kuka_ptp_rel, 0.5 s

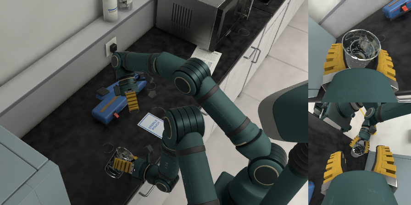R joints -10 56 -29 64 28 110 126, 561 -155 237, -65 49 -58, -36 48 80, 66. L joints -49 68 -19 130 41 -77 -37, 514 -17 107, 97 5 -23, -12 -76 -64, 62. Torso joints 110. Camera 97 490 1197, 33 -57 -75, -83 -56 5

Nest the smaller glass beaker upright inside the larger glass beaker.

R: PTP_REL {A1 0.02, A2 -0.27, A3 -0.04, A4 -0.28, A5 -0.06, A6 0.50, A7 0.15}
R: GRIP(64.5)
L: PTP_REL {A1 5.48, A2 -1.70, A3 6.04, A4 2.23, A5 -1.60, A6 -1.44, A7 16.35}
L: GRIP(48.9)
